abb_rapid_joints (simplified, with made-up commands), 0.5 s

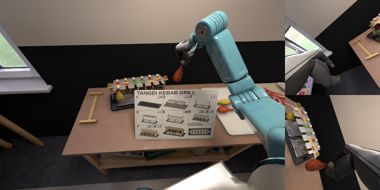R joints 52 44 -15 103 36 -99 -1, 540 -397 334, 6 -32 -94, 98 18 0, 7, tips 16 31 124, 16 62 125, 7 45 63. L joints 124 75 -113 112 76 -62 40, 489 374 333, 0 0 -100, -100 0 0, 20, tips 15 -22 124, 15 -71 126, 6 -43 74. Torso joints 391. Base. Head -20 46. Camera 118 -25 629, 66 -24 -71, -34 -94 0
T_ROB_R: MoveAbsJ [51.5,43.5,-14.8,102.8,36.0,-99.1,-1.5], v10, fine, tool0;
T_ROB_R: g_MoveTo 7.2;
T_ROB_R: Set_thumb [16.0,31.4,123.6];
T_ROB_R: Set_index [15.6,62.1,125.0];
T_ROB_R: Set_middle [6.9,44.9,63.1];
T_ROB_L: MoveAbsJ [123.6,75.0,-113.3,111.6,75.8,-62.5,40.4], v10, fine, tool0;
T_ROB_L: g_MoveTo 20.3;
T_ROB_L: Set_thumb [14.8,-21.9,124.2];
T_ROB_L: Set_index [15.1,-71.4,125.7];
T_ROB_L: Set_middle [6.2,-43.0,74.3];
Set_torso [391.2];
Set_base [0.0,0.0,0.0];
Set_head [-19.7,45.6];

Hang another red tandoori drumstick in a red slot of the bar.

T_ROB_R: MoveAbsJ [51.2,43.8,-14.4,102.6,36.3,-98.7,-1.7], v300, fine, tool0;
T_ROB_R: g_MoveTo 0.0;
T_ROB_R: Set_thumb [16.3,37.1,122.3];
T_ROB_R: Set_index [16.4,55.9,123.2];
T_ROB_R: Set_middle [6.9,45.0,63.2];
T_ROB_L: MoveAbsJ [123.7,74.6,-113.3,111.7,75.6,-62.7,40.9], v300, fine, tool0;
T_ROB_L: g_MoveTo 20.5;
T_ROB_L: Set_thumb [14.6,-22.1,124.2];
T_ROB_L: Set_index [14.9,-71.3,125.7];
T_ROB_L: Set_middle [6.1,-43.2,74.5];
Set_base [6.0,73.2,6.6];
Set_head [-19.6,45.6];
